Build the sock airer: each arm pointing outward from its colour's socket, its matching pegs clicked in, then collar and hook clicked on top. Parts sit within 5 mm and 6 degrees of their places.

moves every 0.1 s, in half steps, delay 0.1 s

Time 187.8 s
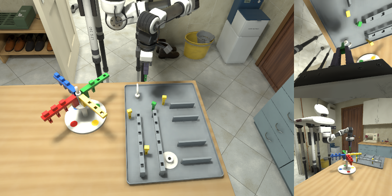C551 R507646404501600500496500400014e557598479

R444452471500460503500
R437462470502460501500e478450441
R433470472500458500500e482474429
R428476475499458502500e483486428
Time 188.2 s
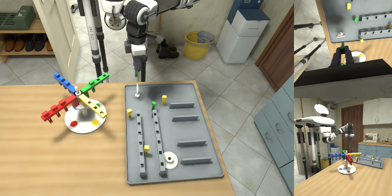C551 R496635398500600500525500403014e552586468

R425480478499460502500e482492427
R424482483499460502500e476490427
R423484487499460502500e474500423
R421486490499458502500e473504422
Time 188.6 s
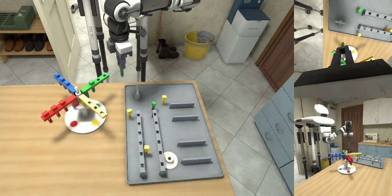C551 R480631394500600500552500414014e548583452

R418490493500460500500e466496424
R418498496502468501500e463502424
R423508497500478503500e465506431
R450518498499488502500e477506456
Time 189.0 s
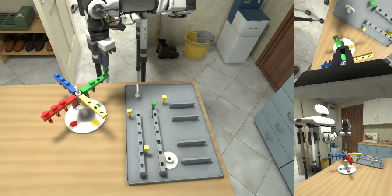C551 R464629393501600500573500431014e541583437

R477524500
R496518502500498500500
R500510500
hold
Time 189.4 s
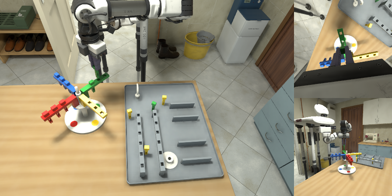C551 R457632392500600500576500436014e538584431

hold
hold
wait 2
R500506500502500501500
R499512502
